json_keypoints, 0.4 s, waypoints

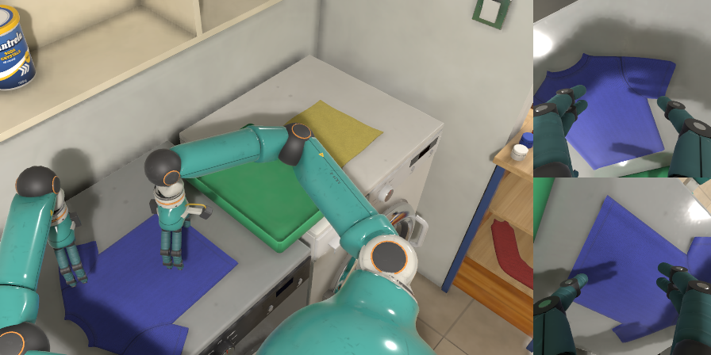R 488 -36 97, -1 0 -100, -61 80 0, 98, tips 0 -58 146, 12 57 147, -12 57 147. L 624 150 96, 1 0 -100, 91 -41 1, 99, tips 0 59 146, 12 -57 147, -12 -57 147. Base. Camera -121 309 1003, 48 -49 -72, -72 -69 -1
{"right": {"points": [488.7, -35.8, 217.2, 523.6, -82.8, 97.0, 452.3, 10.7, 97.3], "thumb": [0.0, -57.6, 145.6], "index": [11.5, 57.1, 146.5], "middle": [-11.5, 57.1, 146.5]}, "left": {"points": [623.0, 150.3, 215.9, 678.5, 125.7, 96.5, 570.0, 174.6, 95.3], "thumb": [0.0, 58.6, 145.5], "index": [11.5, -57.5, 146.6], "middle": [-11.5, -57.5, 146.6]}, "base": [0.0, 0.0, 0.000]}

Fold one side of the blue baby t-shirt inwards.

{"right": {"points": [533.4, -58.2, 210.1, 571.6, -87.5, 89.8, 493.8, -27.7, 90.5], "thumb": [0.0, -46.4, 145.6], "index": [11.5, 49.0, 146.5], "middle": [-11.5, 49.0, 146.5]}, "left": {"points": [644.2, 145.7, 203.2, 691.6, 124.9, 83.7, 599.7, 166.3, 82.6], "thumb": [0.0, 47.6, 145.5], "index": [11.5, -48.7, 146.6], "middle": [-11.5, -48.7, 146.6]}, "base": [-0.1, -0.1, 0.000]}
